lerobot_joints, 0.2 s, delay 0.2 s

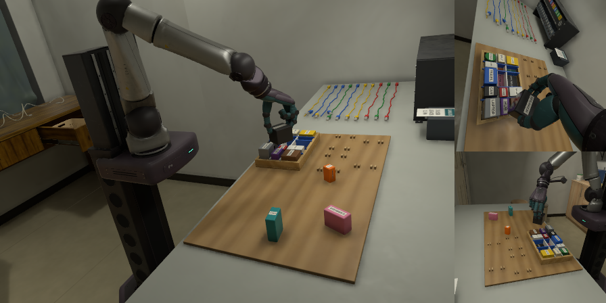R joints 41 21 55 111 16 32 -59, 480 137 927, -1 -1 -100, 57 82 -1, 53, tips 17 11 125, 21 79 126, 4 79 125, -10 40 66, -21 39 60. Torso joints 578. Base. Camera 861 -785 1300, -49 77 -40, 87 47 -17
{"j1.pos": 41.1, "j2.pos": 21.2, "j3.pos": 55.5, "j4.pos": 110.9, "j5.pos": 16.0, "j6.pos": 31.7, "j7.pos": -58.8, "grip.pos": 55, "thumb_x.pos": 17.0, "thumb_y.pos": 11.3, "thumb_z.pos": 124.9, "index_x.pos": 20.6, "index_y.pos": 79.4, "index_z.pos": 125.9, "middle_x.pos": 3.5, "middle_y.pos": 78.6, "middle_z.pos": 124.9, "ring_x.pos": -9.8, "ring_y.pos": 40.3, "ring_z.pos": 66.3, "little_x.pos": -21.4, "little_y.pos": 38.8, "little_z.pos": 60.0, "t1.pos": 577.9, "forward.pos": 0.0, "left.pos": 0.0, "turn_left.pos": 0.0}

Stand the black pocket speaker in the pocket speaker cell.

{"j1.pos": 23.7, "j2.pos": 39.3, "j3.pos": 54.6, "j4.pos": 95.1, "j5.pos": 3.2, "j6.pos": 43.3, "j7.pos": -68.9, "grip.pos": 40, "thumb_x.pos": 17.3, "thumb_y.pos": 21.1, "thumb_z.pos": 124.8, "index_x.pos": 20.6, "index_y.pos": 74.4, "index_z.pos": 125.7, "middle_x.pos": 3.9, "middle_y.pos": 73.1, "middle_z.pos": 123.5, "ring_x.pos": -10.0, "ring_y.pos": 40.3, "ring_z.pos": 65.7, "little_x.pos": -21.3, "little_y.pos": 38.9, "little_z.pos": 60.2, "t1.pos": 577.9, "forward.pos": 0.0, "left.pos": 0.1, "turn_left.pos": 0.0}
